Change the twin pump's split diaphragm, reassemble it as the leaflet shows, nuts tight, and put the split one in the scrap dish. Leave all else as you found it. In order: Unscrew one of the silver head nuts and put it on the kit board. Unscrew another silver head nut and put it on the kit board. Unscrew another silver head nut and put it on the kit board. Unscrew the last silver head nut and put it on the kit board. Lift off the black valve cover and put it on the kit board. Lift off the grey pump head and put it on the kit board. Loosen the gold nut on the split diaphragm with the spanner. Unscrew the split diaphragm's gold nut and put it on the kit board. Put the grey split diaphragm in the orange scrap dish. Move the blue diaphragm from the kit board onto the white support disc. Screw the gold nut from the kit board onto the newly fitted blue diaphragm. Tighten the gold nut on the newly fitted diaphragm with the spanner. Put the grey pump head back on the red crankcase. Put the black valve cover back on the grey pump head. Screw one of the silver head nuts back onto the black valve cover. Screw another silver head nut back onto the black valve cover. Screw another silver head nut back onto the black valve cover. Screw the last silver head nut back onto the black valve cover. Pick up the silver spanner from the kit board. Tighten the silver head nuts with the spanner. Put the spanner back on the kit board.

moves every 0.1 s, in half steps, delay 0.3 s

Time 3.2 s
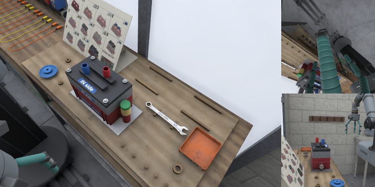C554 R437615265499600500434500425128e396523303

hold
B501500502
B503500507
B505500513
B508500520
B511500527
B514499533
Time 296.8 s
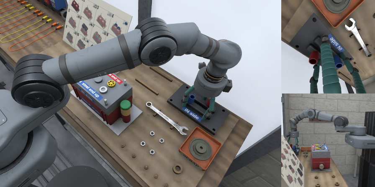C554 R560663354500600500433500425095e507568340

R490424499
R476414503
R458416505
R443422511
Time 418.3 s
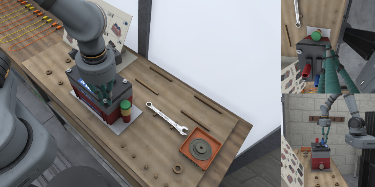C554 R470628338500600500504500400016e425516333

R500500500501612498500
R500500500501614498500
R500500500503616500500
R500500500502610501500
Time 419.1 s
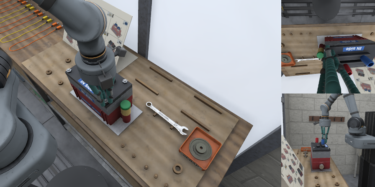C554 R470628338500600500401500511016e425516333

R500500500500546500500
R500500500500546500500
R500500500500530500500
hold
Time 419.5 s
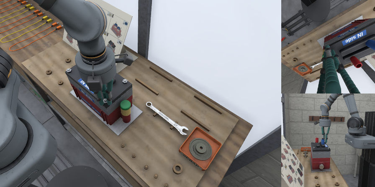C554 R470628338500600500413500549016e425516333

hold
R500498500500504500513
hold
R500498500
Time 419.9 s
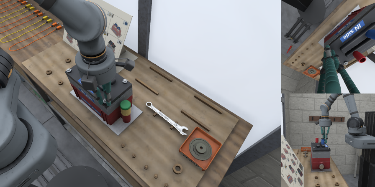C554 R470628338500600500424500565016e425516333

hold
hold
hold
hold
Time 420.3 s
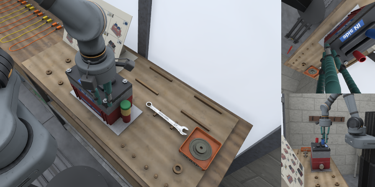C554 R469628338500600500425500566029e425516333

hold
R500480500
R503464500500498500500
R510464501500484500500
R524472503500468500504
R556492506500446500500
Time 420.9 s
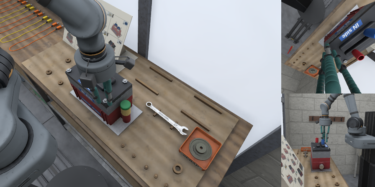C554 R470625338500600500425500566029e424515333

R583512509500428500506e576528508
R596530510499426502500e593532513
R597540508500430500500e600536511
R596546510501436498500e593540510
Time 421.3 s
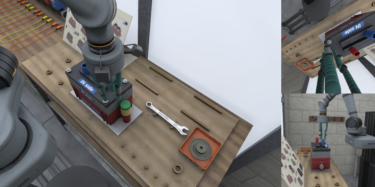C554 R478621339500600500408500540034e426515333

R591552508501438498504
R588558509503440497500
R586562509503442497503
R581568508500440497500
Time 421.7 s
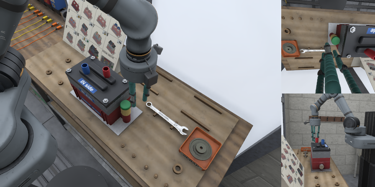C554 R499630341499600499401499489037e447524336

R574572507500440497500
R558574506503446497500
R541572504503456497500
R524558503503474497500
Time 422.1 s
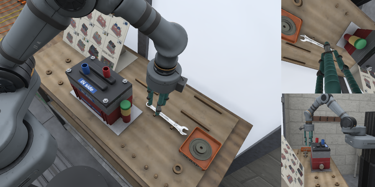C554 R517644343499600499416498446042e468535338

R510540501
R502520501500498497500
hold
hold
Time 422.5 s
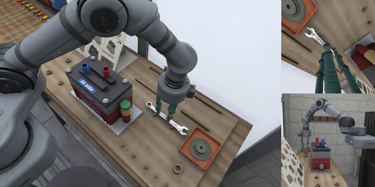C554 R525658343499600500434499425042e480546338

hold
hold
hold
hold
R500518500
